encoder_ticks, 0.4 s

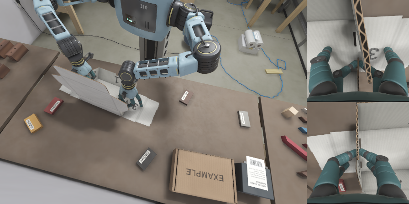R joints 96 38 -101 103 -88 81 154, 467 -127 856, 3 0 -100, 0 100 0, 0, tips 18 -6 128, 19 8 131, -19 30 131, -19 -30 131. L joints 99 37 -112 108 -98 69 163, 471 121 817, 18 0 -98, -1 100 0, 112, tips 19 67 131, 19 -67 131, -19 -6 129, -19 8 129. Torso joints 610. Base. Camera 728 349 1489, -43 -15 -89, -43 90 6
3145,2485,894,3219,1043,2965,3800,0,18,-6,128,19,8,131,-19,30,131,-19,-30,131,3179,2474,774,3282,928,2833,3905,112,19,67,131,19,-67,131,-19,-6,129,-19,8,129,610,0,0,2048

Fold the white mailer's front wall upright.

3101,2446,875,3163,1024,2936,3788,0,19,2,125,19,-6,125,-19,30,131,-19,-29,131,3170,2468,776,3260,953,2835,3875,112,19,66,131,19,-66,131,-19,4,123,-19,-5,123,608,0,0,2048
